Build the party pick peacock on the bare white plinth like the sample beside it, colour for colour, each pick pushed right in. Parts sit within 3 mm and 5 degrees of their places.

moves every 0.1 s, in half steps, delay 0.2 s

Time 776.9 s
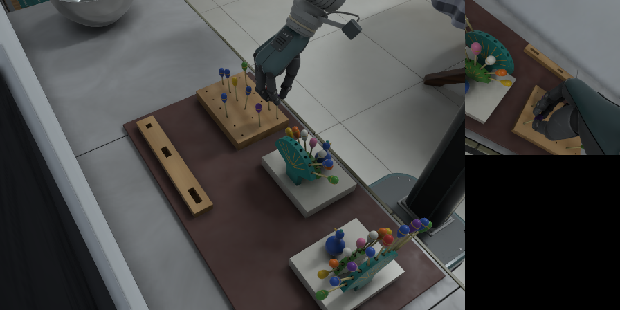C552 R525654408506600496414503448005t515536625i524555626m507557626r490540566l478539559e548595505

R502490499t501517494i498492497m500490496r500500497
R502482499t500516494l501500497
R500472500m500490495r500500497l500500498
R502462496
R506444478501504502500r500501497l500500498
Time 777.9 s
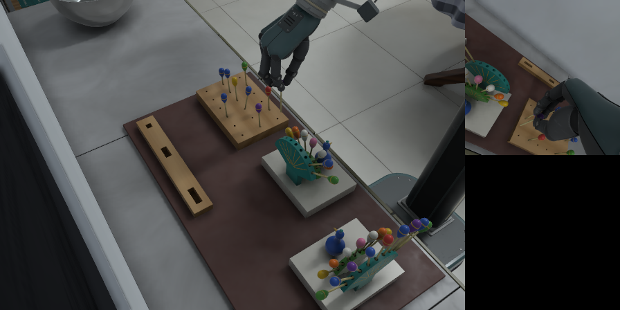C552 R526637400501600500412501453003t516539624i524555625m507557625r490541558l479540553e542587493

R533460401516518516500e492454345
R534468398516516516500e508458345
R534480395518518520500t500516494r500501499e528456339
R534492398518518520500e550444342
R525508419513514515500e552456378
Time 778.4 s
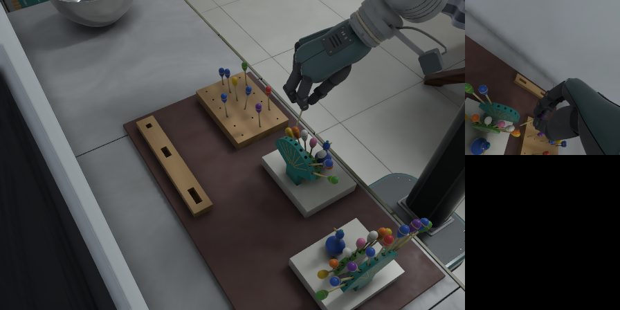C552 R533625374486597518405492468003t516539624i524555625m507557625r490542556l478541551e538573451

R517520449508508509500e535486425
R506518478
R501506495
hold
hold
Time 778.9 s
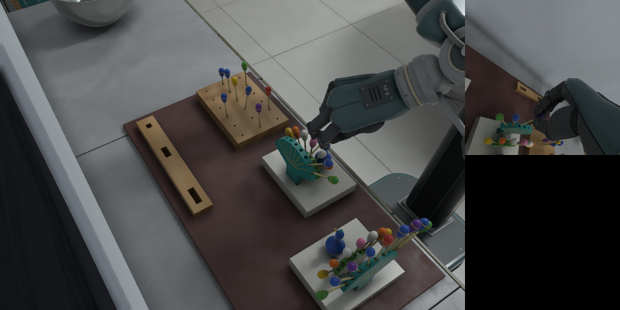C552 R538627356478593530404484478003t516539624i524555625m507557625r490543556l478541551e549566424

R504504500504500502500
R503508501507500505500
R503508501
R501506502
R502504503
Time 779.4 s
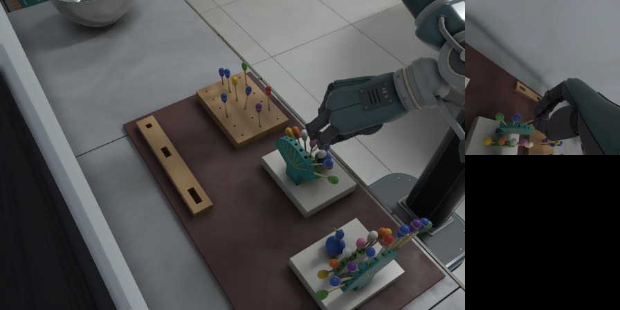C552 R537627357476592532404483477003t516539624i524555625m507557625r490543556l478541551e549566423

R502504503
R503504501
R503506501
R501506502
hold
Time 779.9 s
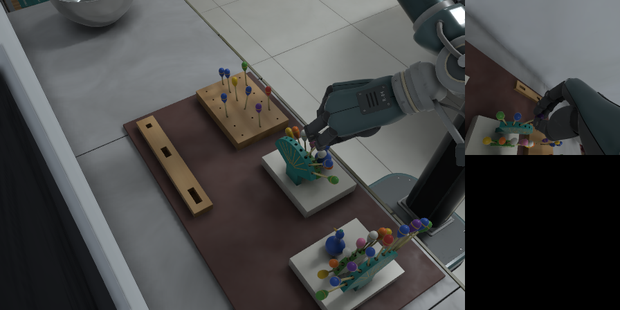C552 R537629357476591533404483477003t516539624i524555625m507557625r490543556l478541551e549567423

R501506502
R501506502
R499508503
R500508504t499516494m499490495
R500508504
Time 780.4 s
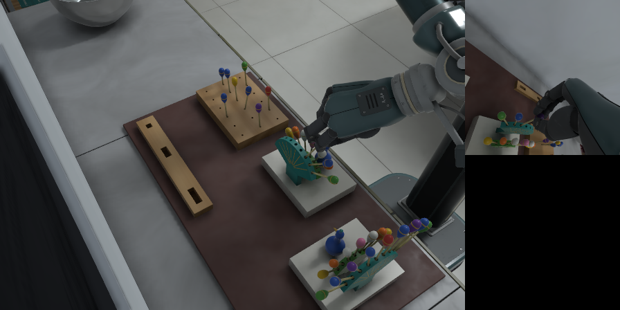C552 R537629357476591533404483477003t516539624i524555625m507557625r490543556l478541551e548567423

R500508504
hold
hold
hold
R504510500504500502500
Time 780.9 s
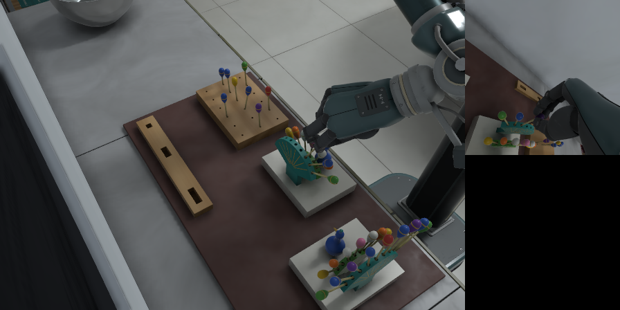C552 R537630357476591533404483477003t515539624i523555625m506557625r490543556l478541551e548567423

R506512494506500503500
R508514491509500504500
R510514490509500504500
R509514492507500505500
R507512496506500503500
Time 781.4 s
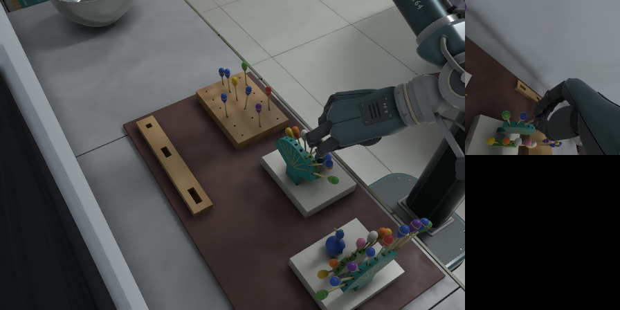C552 R538632356473589537405481476003t515539624i523555625m506557625r490543556l478541551e550568420

R504510500504500502500
hold
R502508503503500501500
hold
hold
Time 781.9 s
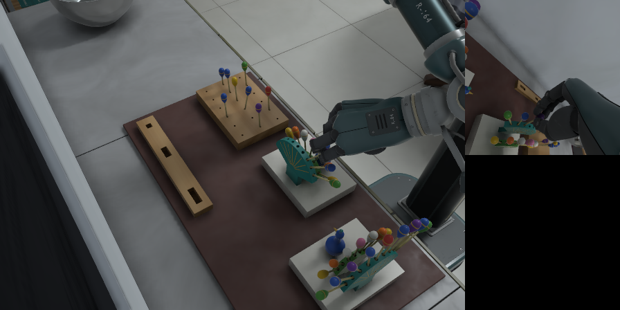C552 R539633354471587540405479475003t515539624i523555625m506557625r490543556l478541551e552569416

R499506503503500501500
R499508503
hold
R502506503
R502506503501502502500
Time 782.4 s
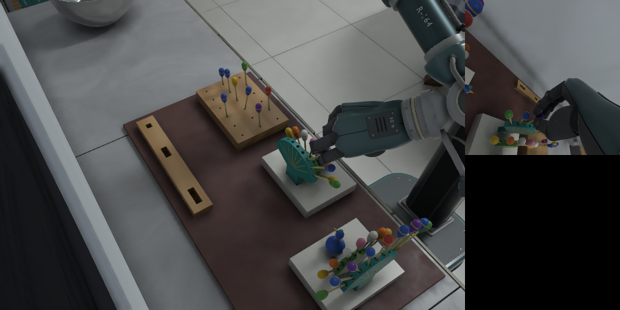C552 R539634354470586541406479474003t515539624i523555625m506557625r490543556l478541551e552570415

R502508503
R502508503503500501500
hold
R499506503
R499506503503500501500
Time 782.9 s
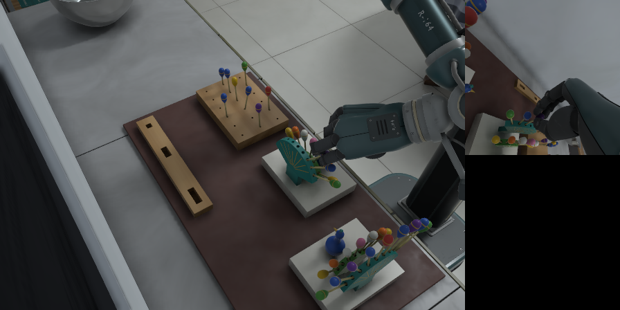C552 R539635354469585542406479474003t515539624i523555625m506557625r490543556l478541551e552570414

R500508504t498515494
hold
hold
R499508505
hold
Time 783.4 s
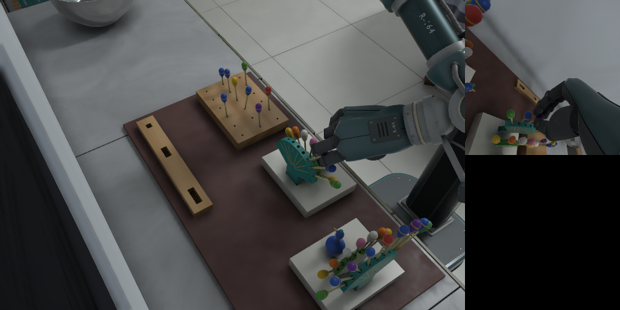C552 R539635354468584543406478474003t515538624i523555625m506557625r490543556l478541551e553570413

R499508505
hold
R498508508
R498510508
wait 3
R496506509495502496500
R494506510491502492500
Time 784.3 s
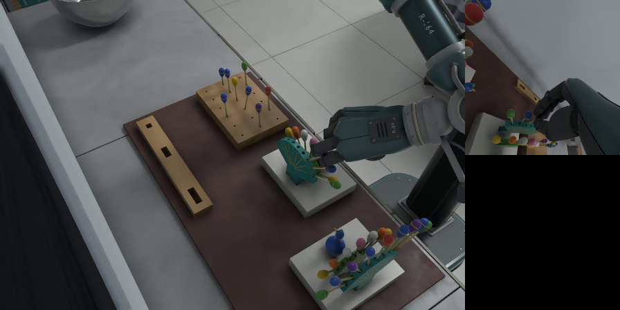C552 R539635354468584543406478474002t514538624i523554625m506557624r490543556l478541551e552571414

R494506510491502492500
R498506508494500494500t500516495m500491497
hold
hold
hold
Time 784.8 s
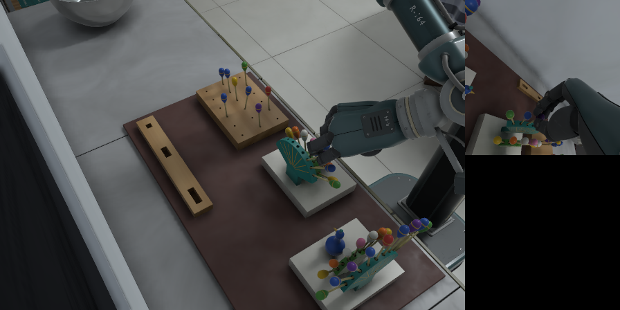C552 R538635355473588538405481476003t514538624i523554625m506557624r490543556l478541551e550571417

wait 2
Rt500513495i499496498m499493497
R500506504t500504498i500498499m500498499
R499504503t500499500i500501500m500501500e502496499
Rt500499500i500501500
R502502503t500498500i500502500m500502500
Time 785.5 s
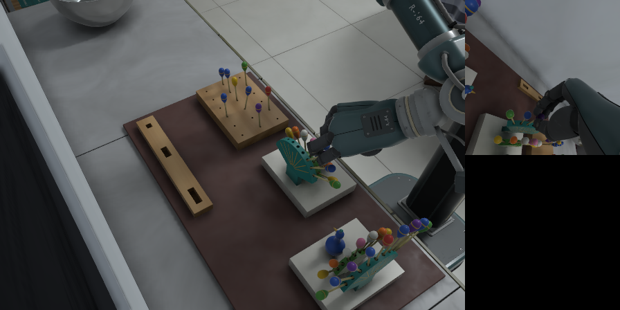C552 R538635355473588538405482476004t514537624i524554625m506558625r490543556l478541551e550571417

Rt500498500i500503500m500502500
R504498500t500495500i500506500m500505500r500499501l500499501
R504494500m500505500r500497503l500499504
R505488497m500502501r500498506l500499503
R508480493t501499500l501498504
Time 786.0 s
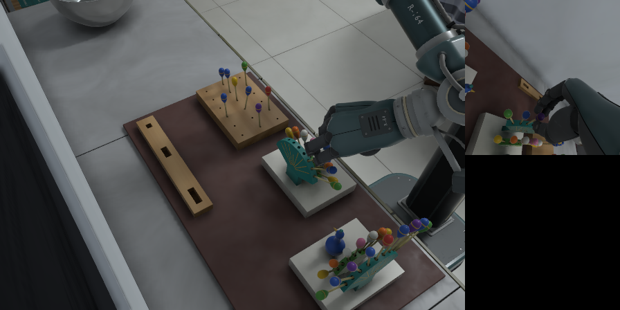C552 R538636355473588538405482476013t514533625i524559625m506562625r490542556l478541552e550570417

R509472492r500500503l501498503
R500472516496496498500m500499500r500500502l501499503
R485478546491492496500r500500502
R468496576487486494500r500500502l500500502e458488604
R459516593484482493500r500500502e454500630
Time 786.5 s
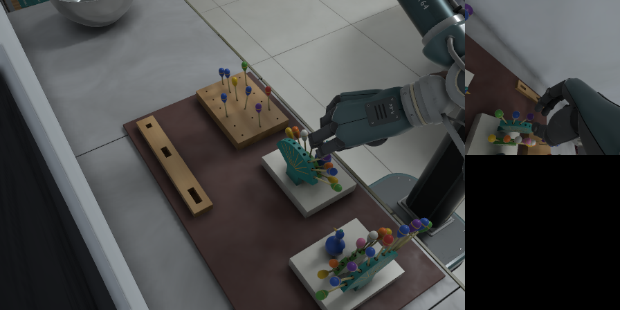C552 R538630357474589536405482474017t515531625i524562625m506563626r490540563l479539557e550568419

R459524597484482493500r500500502l500500502e460512640
R460526595486484492500r500500502e472522640
R460528592489486493500e484528641
R460528592489486493500e496534643
R460528592489486493500e510538646
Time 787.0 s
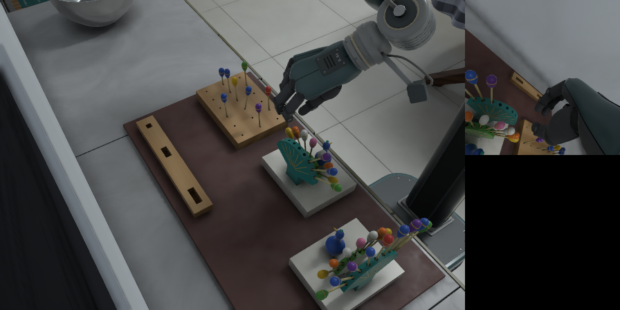C552 R527635381476595519409485462017t515531625i524562625m506563626r490540566l478539560e539568453

R461528594487486494500e524544647
R460528595484484493500e541550649
R460530592483482491500
R468530573490488494500
R479528551
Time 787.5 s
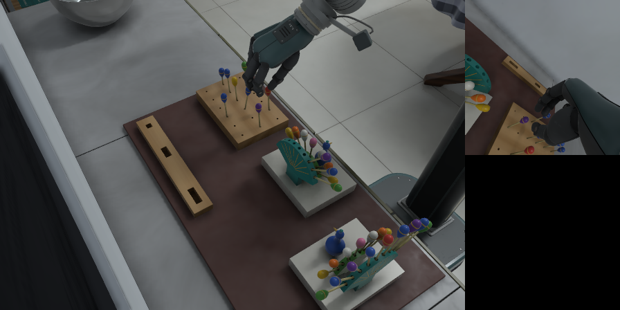C552 R516643405482598504414486451017t515531625i524562625m506563626r490540566l478539560e543579492

R490516522500498500500
R499506505
hold
hold
R502508503500502500500
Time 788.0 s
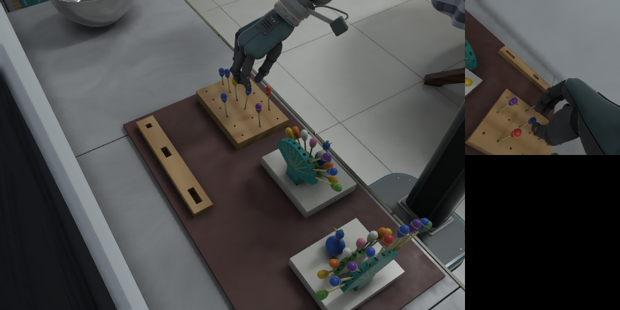C552 R512648414484599499416486448017t515531625i524562625m506563626r490540566l478539560e550586507

R500516504499502498500
R499520503
R500520500t500504500i500499501m500496500
R502518499t500506500i500497501m500494500
R502512499i500496501
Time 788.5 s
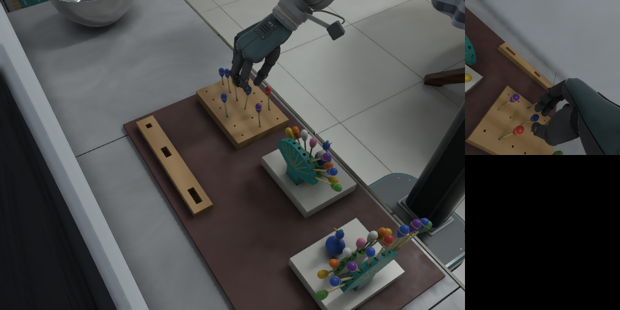C552 R511652415485599499415487449016t515531625i524562625m506563626r490540566l478539560e550587508

Rt500505500i500494500m500494500
Rt500505499i500496499m500499499
Rt500502500m500498499
Rt500507498i499494498m500496498r500500499l500500499
Rt501513495i498491497m499492496r500500497l501500497
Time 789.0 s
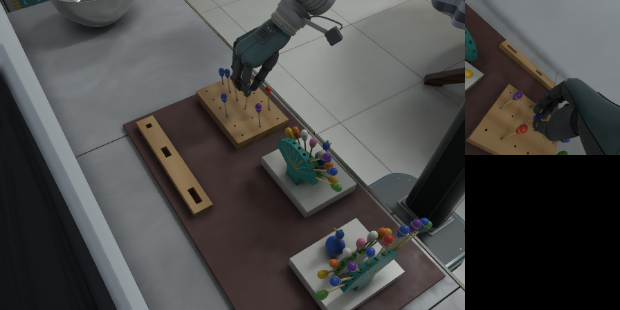C552 R511654415485599499415487449006t515537625i524558626m507557626r490540566l478539560e550588507

Rt502517493i498489496m499490495
R503490498m499491496r500500497l501501497
R506480499t502516494i497489496r500500497l501501497
R506470499i497488496m500497499r500500497
R509464495r500500497l500500498e504484502
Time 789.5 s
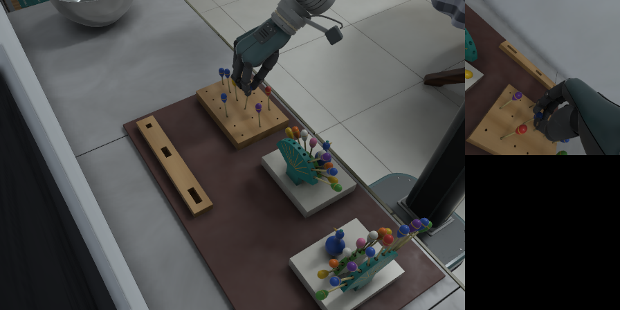C552 R511653414485599499415487449000t515539624i525558626m506552623r490540563l479539556e550588507

R523450480i497487495r500500497l500500498e497476490
R538438462503500501500e487468473
R550432446507500500500r500501498l500501498e476456447
R555434439510502501500e473446433
R556438433510500501500e475444424
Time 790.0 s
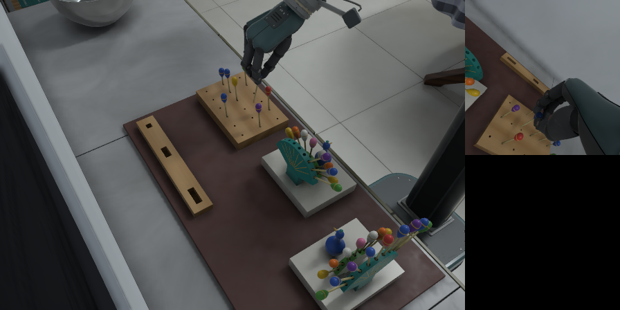C552 R517640409485599500415487449000t515539624i525558626m506551624r491540559l479540553e549583505

R555442432509500500500m500499500r499501499l500501499e479444420
R551450425509500500500e481446407
R545460414509500500500e486450395
R536474406509500500500i497487495r500501499e490460386
R527486402507500500500e495472383
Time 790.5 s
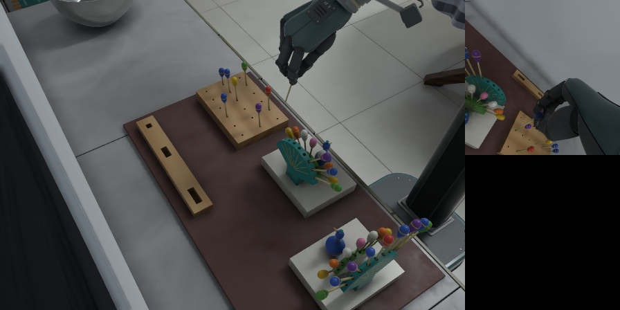C552 R530625391484598510415491448000t515540624i525558626m506552624r490541557l478541552e543568482

R519498400508500502500e500484383
R513506403510500501500e505494384
R511512418e507502408
R508514442
R505508472500500500500t503515494i496486495r500501499
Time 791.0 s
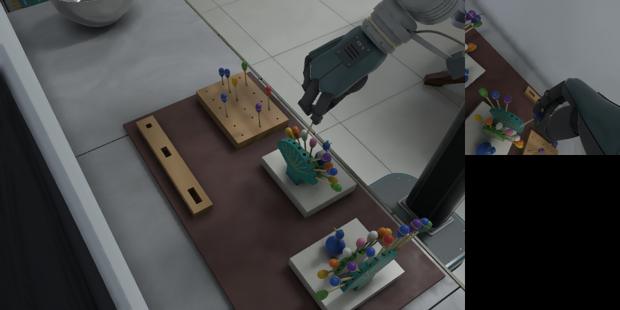C552 R536623365484597518415495448000t515540624i525557626m506552624r490542556l478541551e543560450

hold
hold
hold
R504498502493498508500
R504500507487496514500
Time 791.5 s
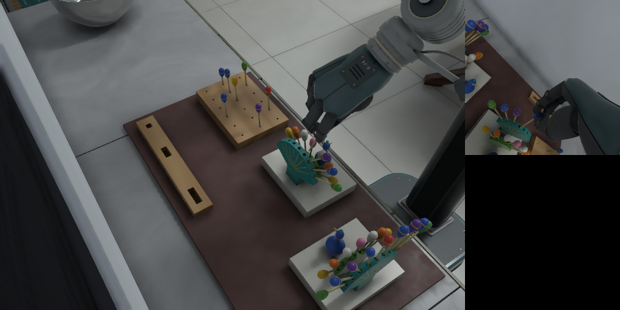C552 R536625360484597519415496448000t515540624i525558626m506552624r490543556l478541551e544561442

R502504508490496510500i496485494m500499500
R503508505
R503508501
R502506499
R503504501
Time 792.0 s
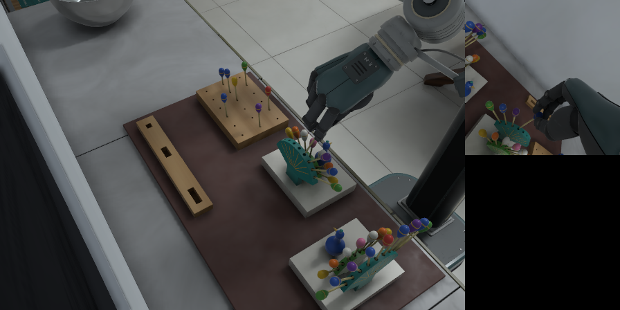C552 R536626361477597512417487446000t515540624i525557626m506552624r490543556l478541551e543562445

R501504502
R501504502
R503504501
R503504501t504515494i495484493m501500500
R503504501
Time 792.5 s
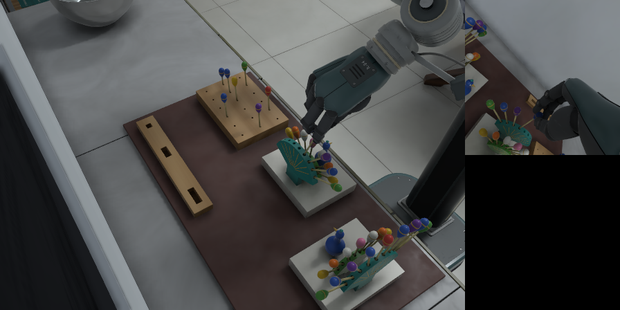C552 R535628362477597512417487446000t515540623i525557626m506552624r490543556l478541551e543563445

R502506499i496485494
R502506499
R503508501
hold
R501508502
